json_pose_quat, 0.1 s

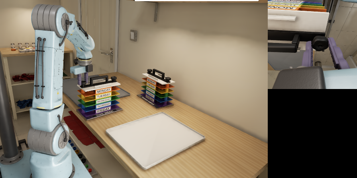R 322 276 192, 0 0 -100, -95 -30 0, 31. Base. Camera -80 -673 546, 57 74 -36, 81 -59 6
{"arm": {"position": [0.322, 0.276, 0.192], "rotation": [0.001, -0.807, 0.590, 0.002], "gripper": 0.031}, "base": [0.000, 0.000, 0.000]}

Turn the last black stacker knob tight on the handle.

{"arm": {"position": [0.323, 0.269, 0.192], "rotation": [-0.003, -0.656, 0.754, 0.002], "gripper": 0.001}}
